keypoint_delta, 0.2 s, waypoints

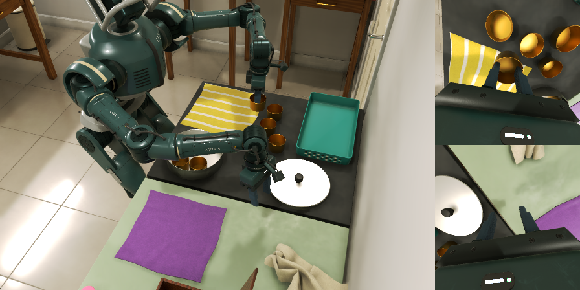R 105 949 747, 12 99 -11, -64 0 -77, 50. L 127 943 1190, 0 100 0, -13 0 -99, 32. Base. Camera 1057, -2 70 71, 100 2 0

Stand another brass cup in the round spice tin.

R500500500 L464502458498500485502500513 B500500500
